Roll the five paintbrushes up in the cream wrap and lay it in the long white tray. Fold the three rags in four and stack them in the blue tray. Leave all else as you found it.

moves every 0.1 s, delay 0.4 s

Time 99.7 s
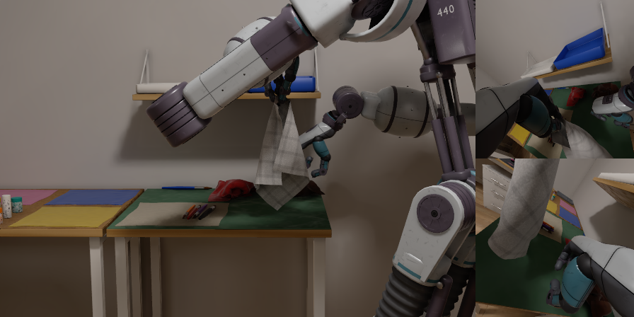C508 R550586753500600500405500530011t524535633i526581636m509554593e689545748 L528524724492599512558514420000t521455654i530436655m506438653e467529635

hold
hold
hold
hold
hold
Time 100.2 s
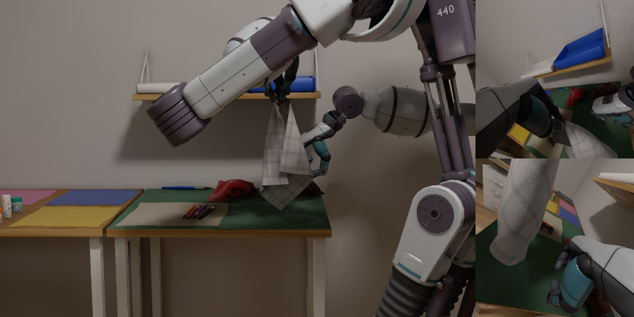C508 R550586753500600500405500530011t524535633i526581636m509554593e689545748 L528524724492599512558514420000t521455654i530436655m506438653e467529635

hold
hold
hold
hold
hold
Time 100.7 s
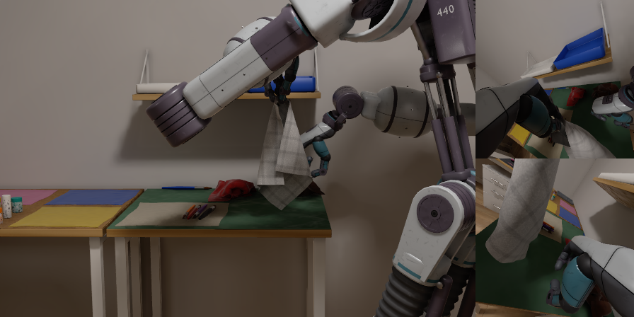C508 R550586753500600500405500530011t524535633i526581636m509554593e689545748 L528524724492599512558514420000t521455654i530436655m506438653e467529635

hold
hold
hold
hold
hold
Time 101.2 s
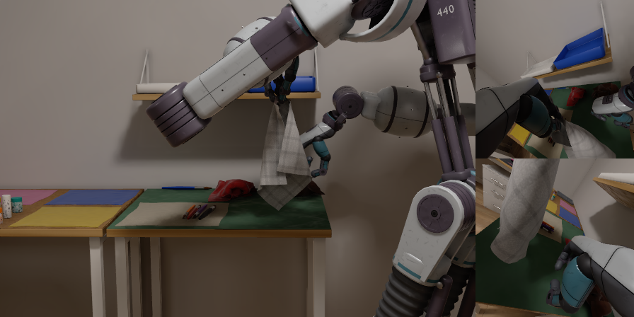C508 R550586753500600500405500530011t524535633i526581636m509554593e689545748 L528524724492599512558514420000t521455654i530436655m506438653e467529635

hold
hold
hold
hold
hold
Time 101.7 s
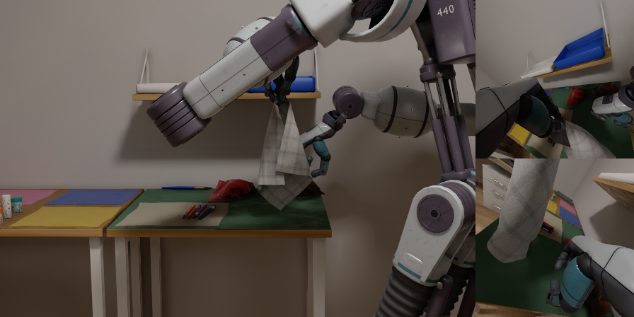C508 R550586753500600500405500530011t524535633i526581636m509554593e689545748 L528524724492599512558514420000t521455654i530436655m506438653e467529635

hold
hold
hold
hold
hold
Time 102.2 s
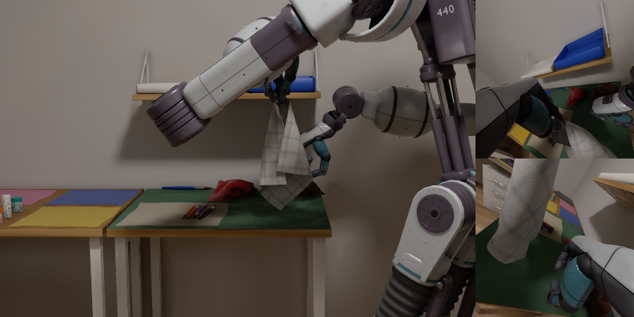C508 R550586753500600500405500530011t524535633i526581636m509554593e689545748 L528524724492599512558514420000t521455654i530436655m506438653e467529635

hold
hold
hold
hold
hold
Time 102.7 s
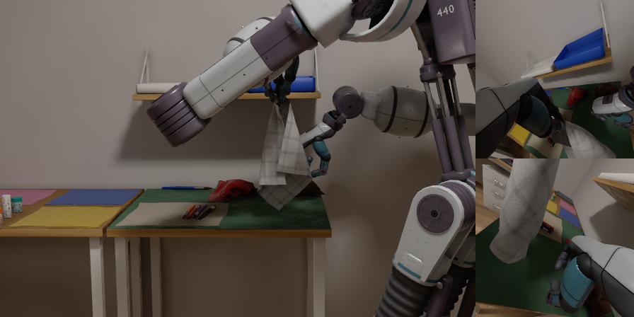C508 R550586753500600500405500530011t524535633i526581636m509554593e689545748 L528524724492599512558514420000t521455654i530436655m506438653e467529635

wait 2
R502500501500501500500 L496500500500502500500
R505500502500502500500 L491500500500504500500
R509500502500502500500 L485500499500507501500e488490473
R511500502500503500500 L482499498501509501500e485488465
R511500503500503500500 L480499498502511500500e486489461
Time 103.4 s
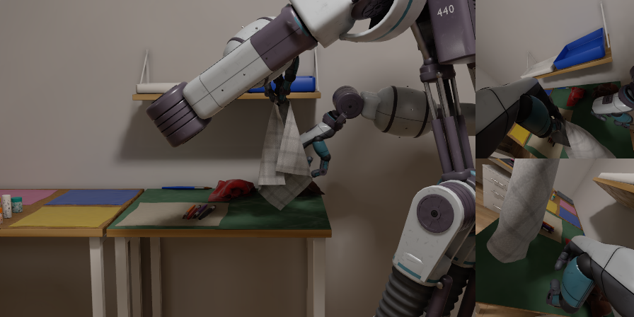C508 R550586753500600500405500530011t524535633i526581636m509554593e689545748 L528524724492599512558514420000t521455654i530436655m506438653e467529635

R513502503500503500500 L480501498501511500500e488491460
R512500504500503500500 L481500499502511500500e490489463
R512499504500504500500 L484499500502512500500
R513501504500504500500 L487502499501512500500
R513500504500503500500 L489500499501511500500
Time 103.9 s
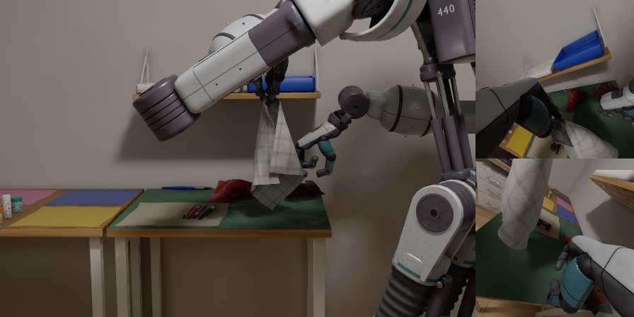C508 R555586754500600500406500534011t524535633i526581636m509554593e694542747 L520524724493599514545515412000t521455654i530436655m506438653e460524621

R513501504500503500500 L490501498500511500500
R513501503500503500500 L491501497500511500500
R512500504500504500500e512490499 L492500495500511500500
R512500504500504500500 L492500494500511499500
R513501504500503500500 L492500494501512499500
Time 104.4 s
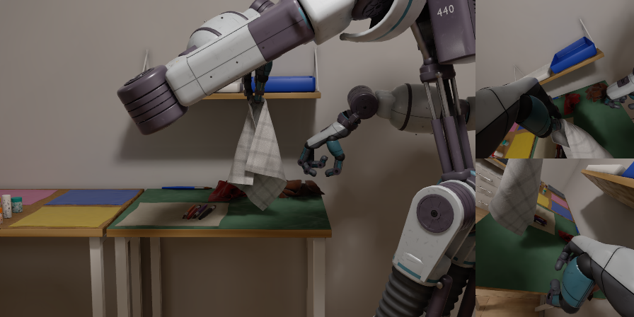C508 R562586756500600500408500540011t524535633i526581636m509554593e701538745 L512524724495598517526517405000t521455654i530436655m506438653e456518604

R513501504500503499500 L493501494501512499500
R513500503500503499500 L493500493500511500500
R512500504501504500500 L493500493500511500500
R512501504501504500500 L494500494500511500500
R513501503500503500500 L495500493500511500500
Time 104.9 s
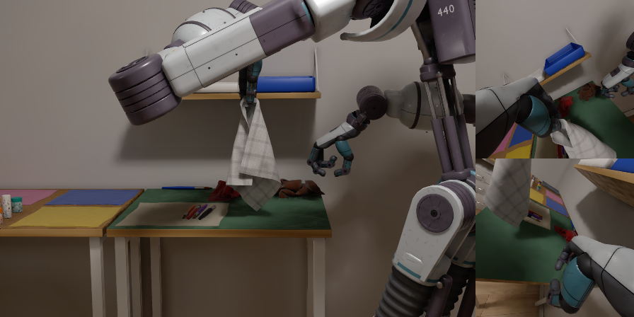C508 R569587758499600500411500546011t524535633i526581636m509554593e708533744 L507524721499598517504517402000t521455654i530436655m506438653e453513592

R513500504500503500500 L495500493500511499500
R513500504500503500500 L494501494500511499500
R513501503500503500500 L495501494500511500500
R512500504500504500500 L495501494499511500500
R512500504500504499500 L496500495499512500500
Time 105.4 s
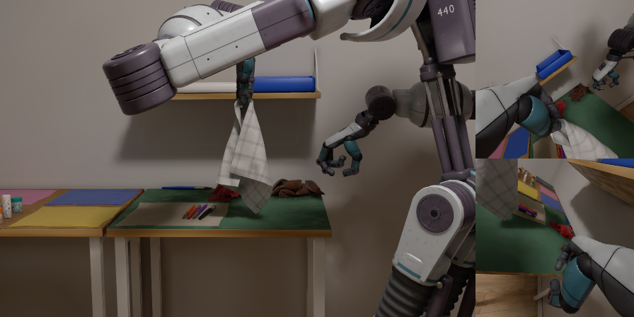C508 R576587760500600500414500552011t524535633i526581636m509554593e714528742 L504524718502598517483518403000t521455654i530436655m506438653e452507583

R513501504500503499500 L495500495500512500500
R513501504500503500500 L495501495500511500500
R513500504500504500500 L496501495500511500500
R513500504500504500500 L496501495500511500500
R513501504500503500500 L496501494499511500500
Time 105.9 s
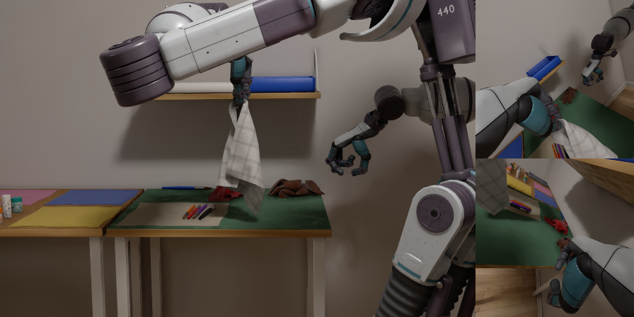C508 R583587762500600500418500557011t524535633i526581636m509554593e720523739 L502525714506599516463517409000t521455654i530436655m506438653e452503578

R512501503500503500500 L496501495499511500500
R512500503501503500500e507492495 L496500495500511500500
R512500503501503500500 L496501495500511500500
R511500504500503500500 L497501495499510500500
R509501503500503499500 L498500497499508500500
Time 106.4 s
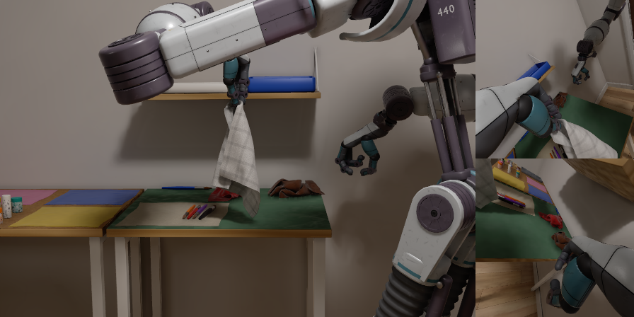C508 R590587764499600499422500562011t524535633i526581636m509554593e725519736 L500525711509598515444517419000t521455654i530436655m506438653e452502577

R507501502500502499500 L499500498499506500500
R503500501500501500500 Le499497501
R501500500 L500501500500501500500
L500500500
hold
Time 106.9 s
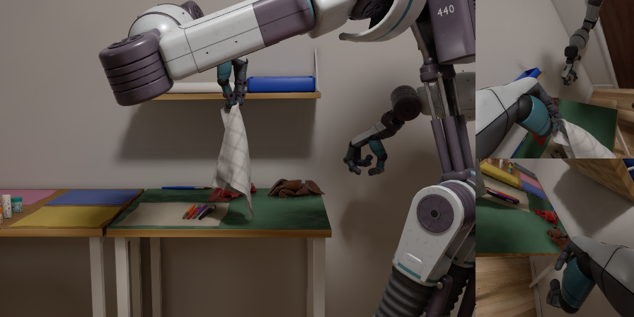C508 R596587766500600500426500567011t524535633i526581636m509554593e729515732 L498525709512598513430517431000t521455654i530436655m506438653e452503579

hold
hold
hold
hold
hold
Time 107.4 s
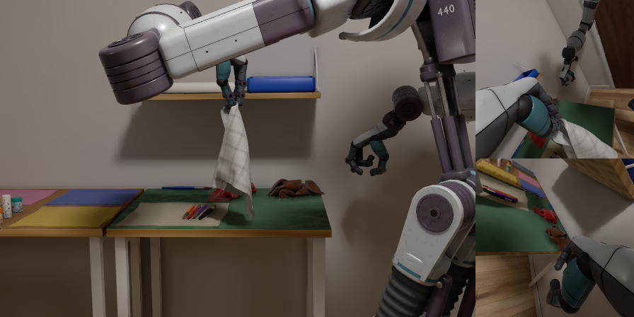C508 R597587766500600500426500568011t524535633i526581636m509554593e730515731 L498526708512598512428517433000t521455654i530436655m506438653e451502580

hold
hold
hold
hold
hold
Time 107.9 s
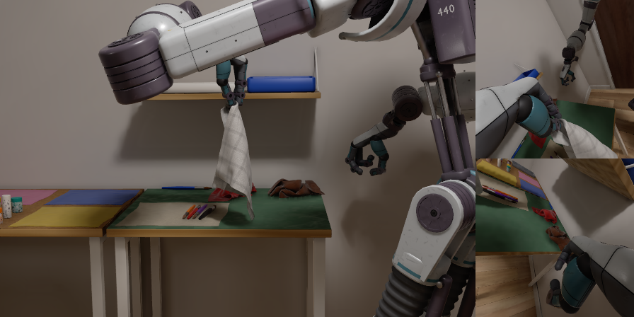C508 R597587766500600500426500568011t524535633i526581636m509554593e730515732 L498526708512599512428517433000t521455654i530436655m506438653e451502580

hold
hold
hold
hold
hold
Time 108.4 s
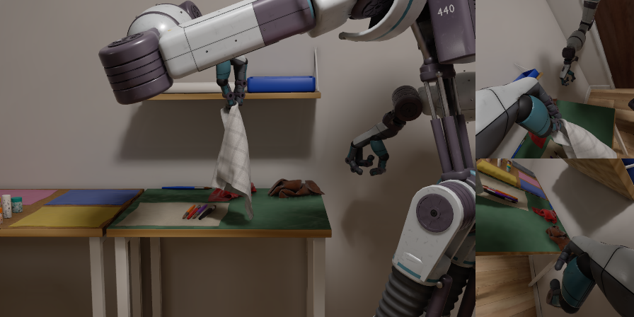C508 R597587766500600500426500567011t524535633i526581636m509554593e730515732 L498526709512599512428517433000t521455654i530436655m506438653e451502580

L502503501
L505506503
L508510506
L509512508500500499500
L510514508
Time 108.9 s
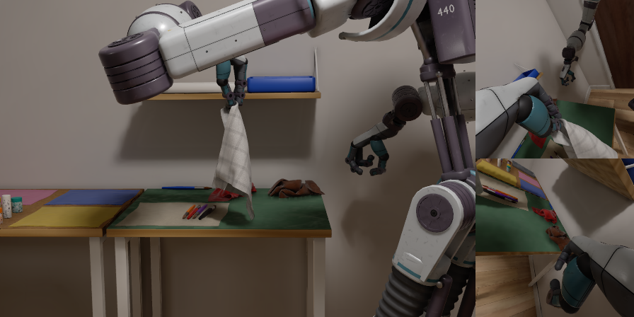C508 R597587766500600500426500567011t524535633i526581636m509554593e730515732 L498526709512599512428517433000t521455654i530436655m506438653e451502580

L510514508
L510515508
L509515508
L510515508
L510515509
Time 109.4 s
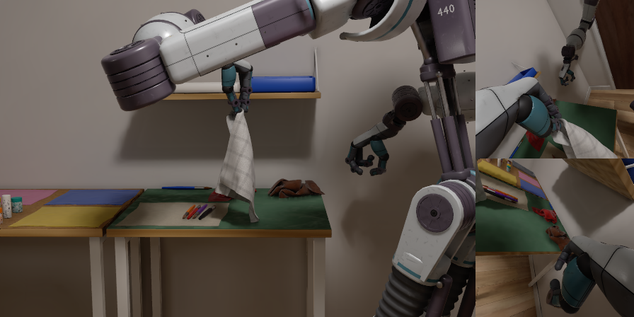C508 R597587766500600500426500568011t524535633i526581636m509554593e730515732 L502531712513598512428518433000t521455654i530436655m506438653e452506583

L509516509
L509516508
L509516508
L508516508
L509516508
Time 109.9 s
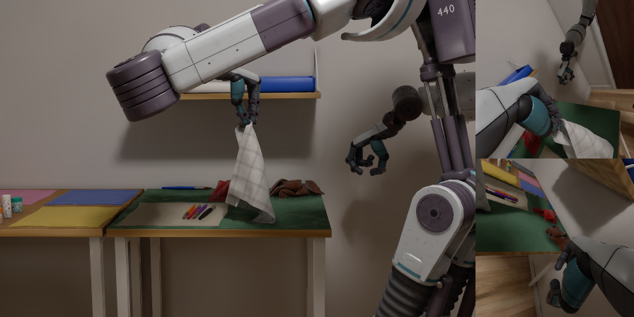C508 R597587766500600500426500568011t524535633i526581636m509554593e730515732 L507539716513598512428518433000t521455654i530436655m506438653e454511587

L509516508
L509516508e502507509
L509516508
L509516508
L508516508
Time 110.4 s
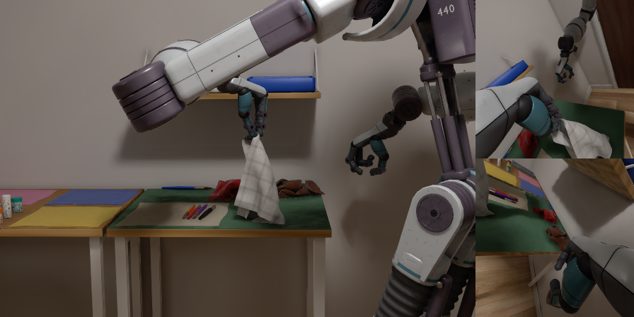C508 R597587766500600500426500567011t524535633i526581636m509554593e730515732 L512548721513598512428518433000t521455654i530436655m506438653e456517592

L509515509
L509515509
L509515509
L510515509
L510515509
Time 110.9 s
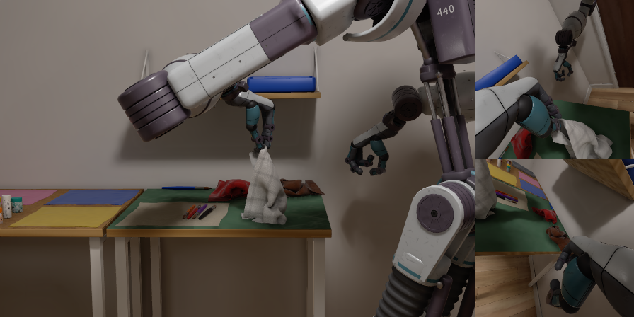C508 R597587766500600500426500567011t524535633i526581636m509554593e730515732 L517557725513598512428518433000t521455654i530436655m506438653e458522596

L509515509499500501500
L510515509
L510515510
L510515510
L509515509
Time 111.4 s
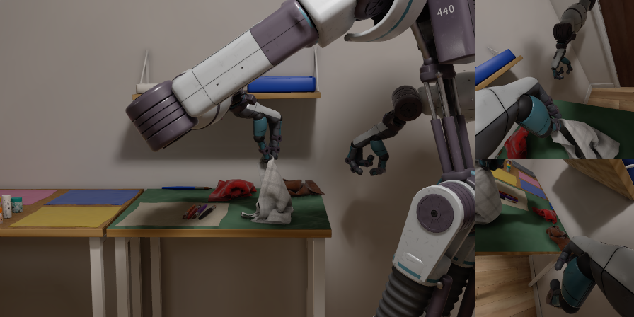C508 R597587766500600500426500568011t524535633i526581636m509554593e730515732 L523566730513598512428518433000t521455654i530436655m506438653e461528601

L510515509
L510515509500500501500
L509514510
L510514511
L510514510
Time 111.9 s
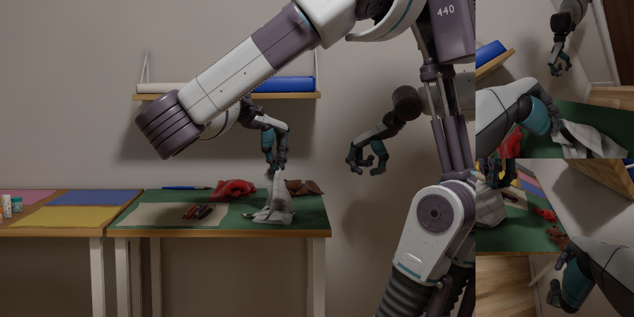C508 R597587766500600500426500568011t524535633i526581636m509554593e730515732 L528574735512599511428516433000t521455654i530436655m506438653e464533608

L511514510499500500500
L511513510
L511513511500500501500
L510513511
L511512511e506504513
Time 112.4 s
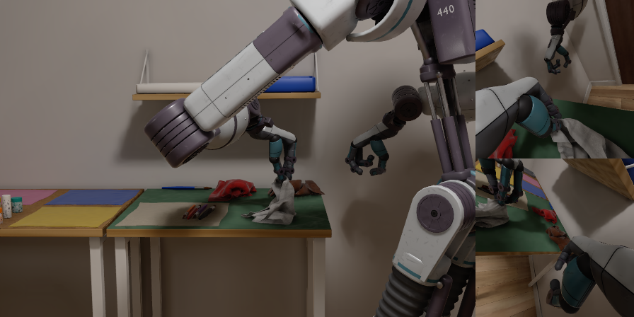C508 R597587766500600500426500568011t524535633i526581636m509554593e730515732 L534582740512599510427515433000t521455654i530436655m506438653e469537613

L511512510499500501500
L511511511
L512512512
L512511512500500501500
L513510512499500501500
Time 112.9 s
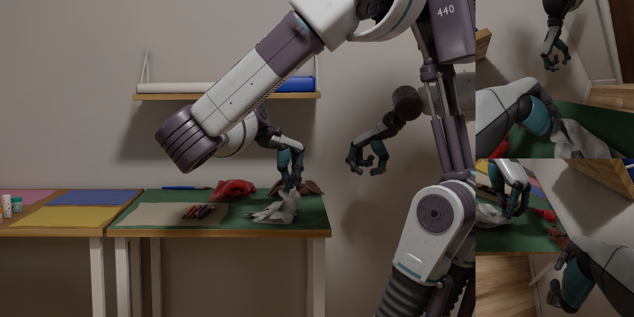C508 R597587766500600500426500568011t524535633i526581636m509554593e730515732 L540590746511599509427514433000t521455654i530436655m506438653e473541620

L513510512499500501500
L513510512
L513510512500500501500
L512509512499500502500
L512508511
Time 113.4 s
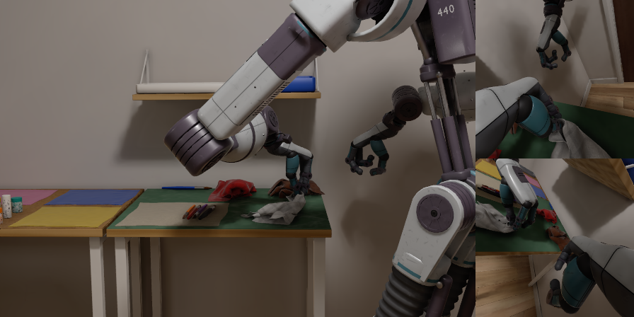C508 R597587766500600500426500568011t524535633i526581636m509554593e730515732 L546596752509599507427512433000t521455654i530436655m506438653e478544628

L509506509
L507505507
hold
hold
hold
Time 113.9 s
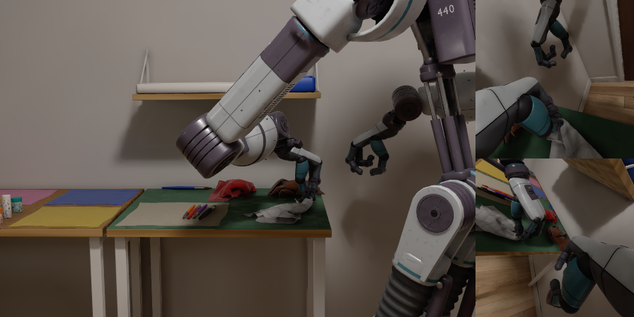C508 R597587766500600500426500568011t524535633i526581636m509554593e730515732 L553601758507600506427509433000t521455654i530436655m506438653e483547637

hold
Lt502483494i499512495m500501499
Lt501496498i499497500m500491501
Lt500510500i500483500m500484501
Lt500516500i499479501m500479501
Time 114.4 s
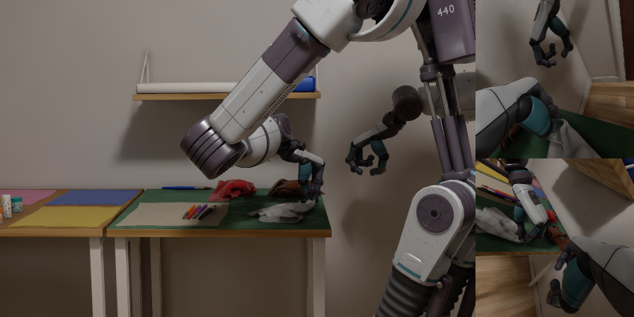C508 R597587766500600500426500567011t524535633i526581636m509554593e730515732 L555602760507600506427509433000t521455654i530436655m506438653e485548638

Lt500518501i500482500m500483501
Lt500510500i500490499
Lt500503500m500497500
hold
hold
hold
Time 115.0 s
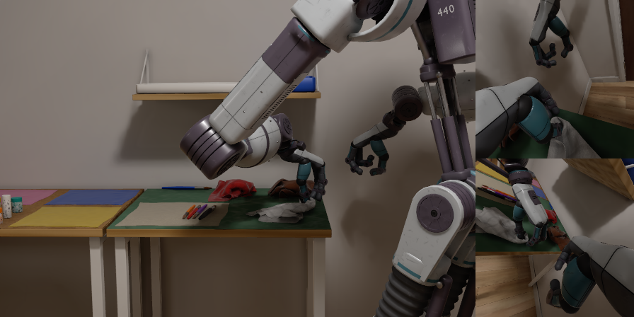C508 R597587766500600500426500568011t524535633i526581636m509554593e730515732 L555602760507600506427509433030t521467653i530417656m506417654e485548638

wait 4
L500501501
hold
L500500500
hold
hold
L500492500t500501500i500499500m500498500
L500484500t500505500i500495500m500495500
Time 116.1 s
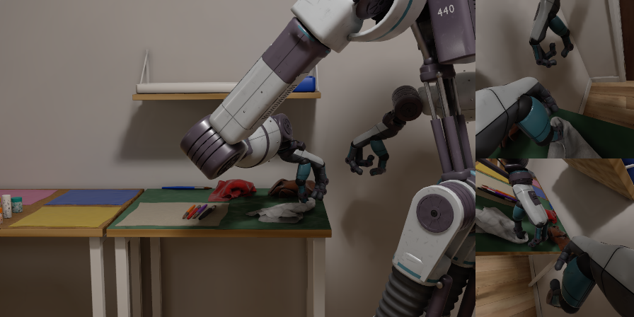C508 R597587766500600500426500567011t524535633i526581636m509554593e730515732 L555602760507600506427509433036t521470653i530414654m506414654e485548638

L499477500500499500500t500508500i500492500m500492500
L498476500499497500500t500511500i500490500m500490500
L491478499499494501500t500512500i500489500m500489500
L484482497499491501500t500512500i500489500m500489500
L475484495499490501500t500512500i500488500m500489500
L467485494499490501500t500512500i500489500m500489500
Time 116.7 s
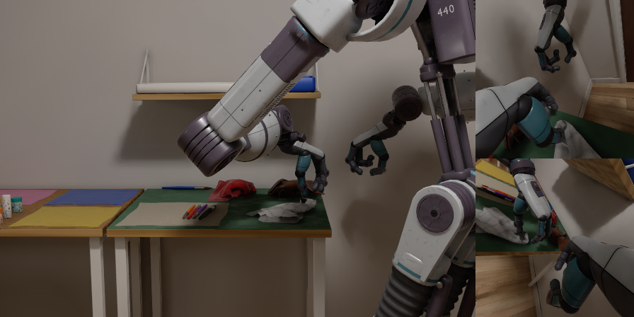C508 R597587766500600500426500567011t524535633i526581636m509554593e730515732 L555595760507600506428509432047t521476653i530408654m506408654e483546639

L460488494499490501500t500512500i500489500m500488500
L458490494499490500500t500511500i500489500m500488500
L458493495499490500500t500511500i500489500m500489500
L459495496499490501500t500510500i500489500m500489500e487490485
L462498499499491501500t500511498i500489499m500489500
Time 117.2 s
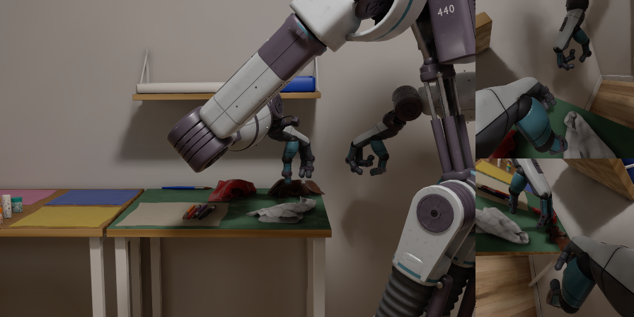C508 R597587766499600500426500567011t524535633i526581636m509554593e730515732 L542585758504600505440507420083t521494653i530390655m506391654e478543634

L464498501499491501500m500492500
L466500503499491501500m500495500
L467500504499491501500
L467500506499492500500
L467500508499492500500
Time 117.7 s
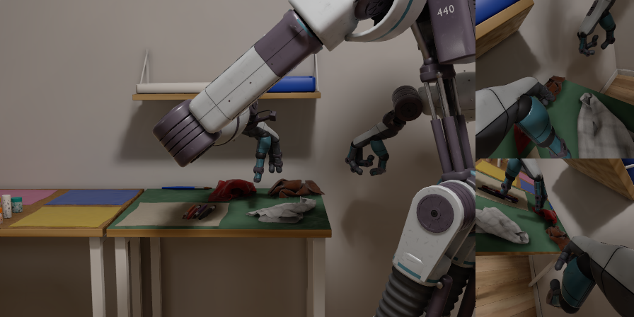C508 R597587766500600500426500568011t524535633i526581636m509554593e730515732 L519582757503600504456505410118t521511653i530372654m506373655e471538625

L467501509499491501500
L467501510500491501500
L467501511500492501500
L467502512499492501500
L467502514499492501500
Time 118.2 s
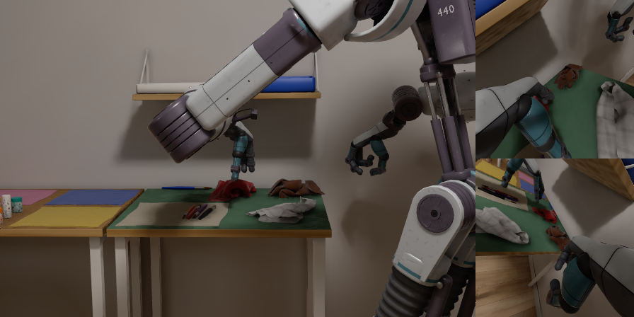C508 R597587766500600500426500567011t524535633i526581636m509554593e730515732 L501582760502600502471503404119t521513652i530370654m506370655e469536623

L466502515500491501500
L466503516500491500500
L467504517499492500500e500493517
L468504519499492501500e500493519
L470503519500492502500e501494518
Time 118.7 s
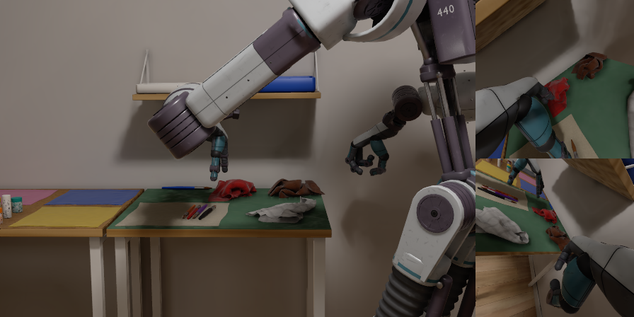C508 R597587766500600500426500568011t524535633i526581636m509554593e730515732 L483583767501600501487501401119t521513652i530370654m506370655e468534628

L478506515500494501500
L483502511500496501500
L492501505
L498500501
hold
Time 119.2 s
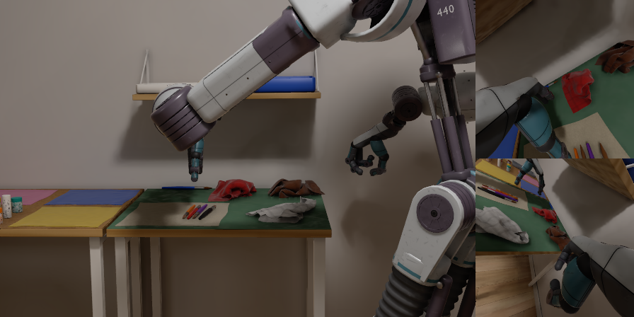C508 R597588766500600500426500568011t524535633i526581636m509554593e730515732 L466586777501600499502499400119t521513652i530370654m506370655e469531637

hold
hold
Lt509503500i501495498m500490498
Lt508510498i501496499
Lt508513496i501496499m500490498
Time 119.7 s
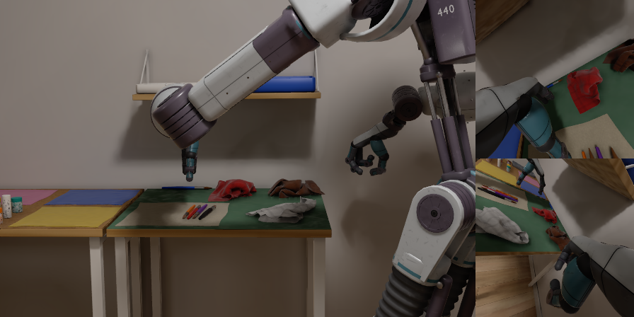C508 R597587766500600500426500567011t524535633i526581636m509554593e730515732 L463586779500600499504499400119t521513652i530370654m506370655e470530640

Lt508513494i501496498m500490497
Lt508509496i501496498m500491497
Lt507507497m500492498
Lt505506497i500496498m501495499
Lt507506496m501496499
Lt508506496m500496499
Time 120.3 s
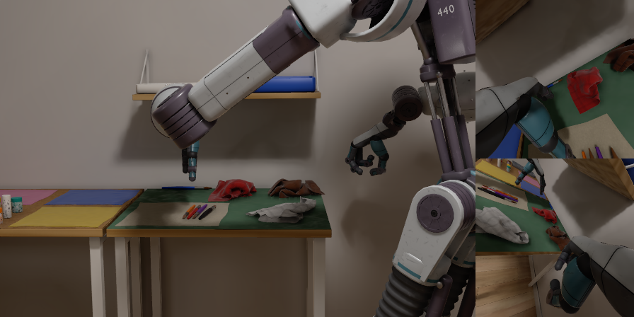C508 R597587766500600500426500567011t524535633i526581636m509554593e730515732 L463586779500600499504499400119t531523649i531367652m505358652e470530640

Lt507505496
Lt505502498i500496498m500497499
Lt505500499m500498500
Lt504499500m500498500
Lt504499500
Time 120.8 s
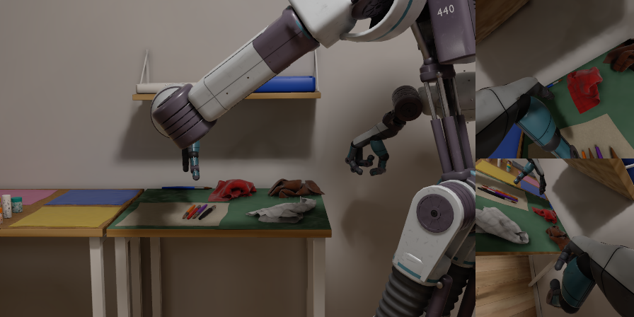C508 R597587766500600500426500567011t524535633i526581636m509554593e730515732 L463586779500600499504499400119t543532644i531369653m506348649e470530640

Lt504499500i501496498
Lt504500500
Lt504500499
Lt504502498
Lt505506496
